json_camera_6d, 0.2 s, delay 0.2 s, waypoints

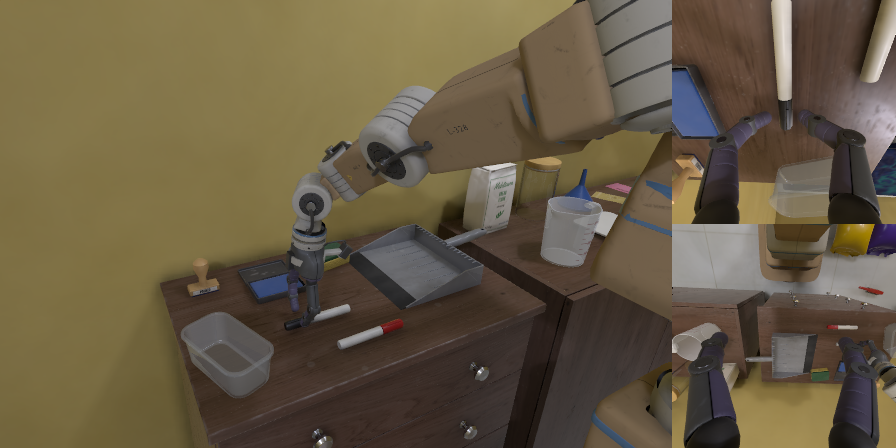R 359 -136 684, -1 91 42, -88 19 -43, 126, tips 0 -74 146, 0 74 147. L -67 165 835, -13 89 43, 45 44 -78, 30, tips 0 24 146, 0 -23 147. Camera 1333, 1 -91 -42
{"right": {"position": [0.359, -0.136, 0.684], "rotation": [0.468, 0.373, -0.801, -0.884, 0.191, -0.428], "gripper": 0.126, "thumb": [0.000, -0.074, 0.146], "index": [0.000, 0.074, 0.147]}, "left": {"position": [-0.067, 0.165, 0.835], "rotation": [0.882, -0.095, 0.461, 0.453, 0.439, -0.776], "gripper": 0.030, "thumb": [0.000, 0.024, 0.146], "index": [0.000, -0.023, 0.147]}}

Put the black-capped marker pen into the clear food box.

{"right": {"position": [0.359, -0.136, 0.684], "rotation": [0.468, 0.373, -0.801, -0.884, 0.190, -0.428], "gripper": 0.126, "thumb": [0.000, -0.074, 0.146], "index": [0.000, 0.074, 0.147]}, "left": {"position": [-0.067, 0.175, 0.840], "rotation": [0.877, -0.095, 0.472, 0.463, 0.437, -0.771], "gripper": 0.033, "thumb": [0.000, 0.025, 0.146], "index": [0.000, -0.025, 0.147]}}
